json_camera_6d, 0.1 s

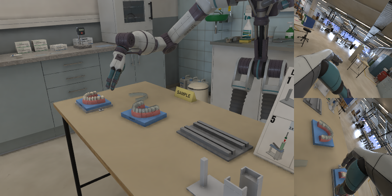R -179 -73 1241, -31 88 36, -11 34 -93, 69, tips 22 7 153, 30 98 155, 6 96 155. L 322 -247 588, -88 36 32, 22 -30 93, 119, tips 21 13 152, 30 -130 154, 6 -130 154. Camera 449, -6 -94 -34
{"right": {"position": [-0.179, -0.073, 1.241], "rotation": [0.945, 0.327, 0.005, -0.112, 0.340, -0.934], "gripper": 0.069, "thumb": [0.022, 0.007, 0.153], "index": [0.030, 0.098, 0.155], "middle": [0.006, 0.096, 0.155]}, "left": {"position": [0.322, -0.247, 0.588], "rotation": [-0.429, -0.885, -0.182, 0.219, -0.298, 0.929], "gripper": 0.119, "thumb": [0.021, 0.013, 0.152], "index": [0.030, -0.130, 0.154], "middle": [0.006, -0.130, 0.154]}}

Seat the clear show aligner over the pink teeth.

{"right": {"position": [-0.139, -0.080, 1.249], "rotation": [0.971, 0.142, 0.194, 0.139, 0.324, -0.936], "gripper": 0.050, "thumb": [0.022, 0.018, 0.153], "index": [0.030, 0.087, 0.155], "middle": [0.006, 0.086, 0.155]}, "left": {"position": [0.322, -0.247, 0.587], "rotation": [-0.429, -0.885, -0.181, 0.219, -0.297, 0.930], "gripper": 0.119, "thumb": [0.021, 0.013, 0.152], "index": [0.030, -0.130, 0.154], "middle": [0.006, -0.130, 0.154]}}
